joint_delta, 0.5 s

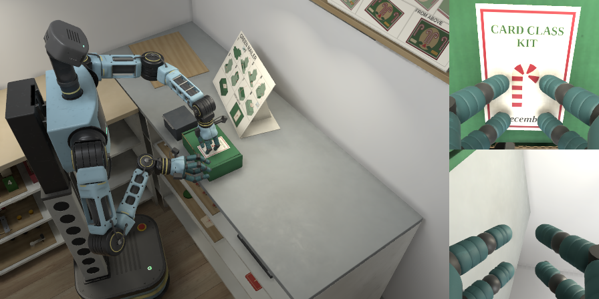R joints -8 40 -43 138 -49 -72 73, 441 -185 152, 96 -17 -24, 23 -5 97, 18, tips 19 -17 131, 19 17 131, -19 18 131, -19 -17 131. L joints 78 8 -89 75 -104 86 -9, 492 -19 88, 4 1 -100, 24 -97 0, 23, tips 19 20 131, 19 -20 131, -19 -20 131, -19 20 131. Torso joints 704. Base. Camera 237 -1227 1394, 17 66 -73, 96 -28 -2

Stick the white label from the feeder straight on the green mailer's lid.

R500500500501500500499499t500500500i500500500m500500500r500500500 L513505509513510515505499t500501500i500501500m500500500r500499500 B500500500
